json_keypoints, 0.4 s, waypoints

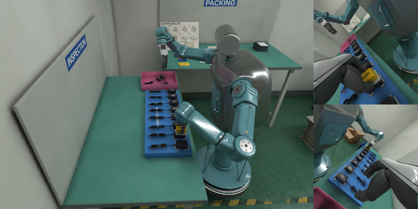R 470 -240 233, 0 1 -100, 0 100 1, 53, tips 15 12 124, 21 81 125, 4 80 125. L 411 270 88, 1 1 -100, 0 100 1, 24, tips 15 -27 124, 21 -66 125, 4 -67 125. Base. Camera 578 1112 838, -3 -82 -57, -100 4 0
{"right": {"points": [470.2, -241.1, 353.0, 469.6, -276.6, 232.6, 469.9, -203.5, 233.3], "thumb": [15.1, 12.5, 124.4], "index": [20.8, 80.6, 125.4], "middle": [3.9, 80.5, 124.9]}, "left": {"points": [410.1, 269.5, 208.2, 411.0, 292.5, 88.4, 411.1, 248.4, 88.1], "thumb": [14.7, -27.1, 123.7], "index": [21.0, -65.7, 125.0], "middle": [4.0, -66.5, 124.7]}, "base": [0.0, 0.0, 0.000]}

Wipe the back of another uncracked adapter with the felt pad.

{"right": {"points": [470.5, -240.7, 353.0, 469.9, -276.4, 232.7, 470.2, -203.0, 233.3], "thumb": [15.2, 11.7, 124.4], "index": [20.7, 80.8, 125.4], "middle": [3.9, 80.6, 124.9]}, "left": {"points": [428.7, 270.6, 205.1, 429.0, 286.4, 85.2, 429.0, 257.1, 85.0], "thumb": [17.6, -51.4, 115.1], "index": [20.3, -47.9, 119.1], "middle": [4.4, -57.7, 121.6]}, "base": [-0.1, 0.0, 0.000]}
